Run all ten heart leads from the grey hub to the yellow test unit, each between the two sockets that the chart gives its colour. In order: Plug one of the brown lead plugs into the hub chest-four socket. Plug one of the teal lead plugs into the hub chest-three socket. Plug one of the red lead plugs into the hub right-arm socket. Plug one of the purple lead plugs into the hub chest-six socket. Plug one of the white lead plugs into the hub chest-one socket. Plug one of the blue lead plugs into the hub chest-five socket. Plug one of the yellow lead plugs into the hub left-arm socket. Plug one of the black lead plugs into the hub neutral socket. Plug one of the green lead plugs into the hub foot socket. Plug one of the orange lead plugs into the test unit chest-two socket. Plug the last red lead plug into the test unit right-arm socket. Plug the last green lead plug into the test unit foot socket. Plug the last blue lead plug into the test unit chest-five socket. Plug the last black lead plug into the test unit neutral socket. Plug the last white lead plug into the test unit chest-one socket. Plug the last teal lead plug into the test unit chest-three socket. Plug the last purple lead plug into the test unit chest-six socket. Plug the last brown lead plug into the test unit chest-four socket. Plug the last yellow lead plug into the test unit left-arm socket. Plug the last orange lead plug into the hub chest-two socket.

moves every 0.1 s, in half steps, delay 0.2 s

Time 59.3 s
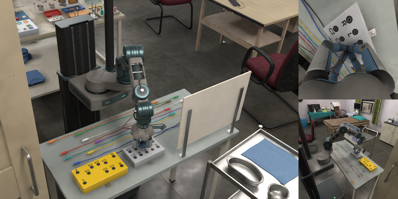C537 R505807566498598520436514425011t500480656i514500658m500509657r483500655e491711616

R498438505465500486500t500496501m500514501r492500502
R498432505457500484500
R498428505457502484500i502500500r499500501
R493432503460504485500t500504500i495500500m500496500r503500501
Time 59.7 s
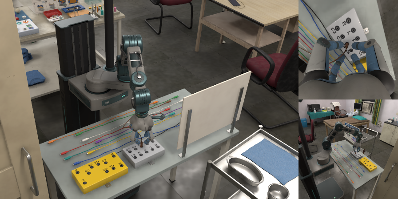C537 R505797566505600502436505423041t500468657i528500657m500528657r470500656e488703629

R463452499467512491500i495500500
R431470499471522498500t500504500i495500500r504500500
R404488496471532503500t500504500m500497500r504500500
R392498497467536504500t500505498i491500496m500492497r509500496
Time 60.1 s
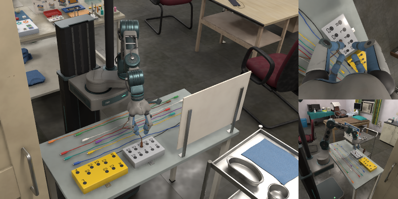C537 R502783566514595473433489427036t500472657i527500657m500527657r472500657e484695649

R389504496465540505500t500502500i499500500m500499500r502500500
R392508497468544506500t500505498i491500496m500491496r509500496
R391512495471546509500t500497501i503500501m500503501r497500501
R391516495472546511500t500503499i494500498m500494498r506500498e492506501
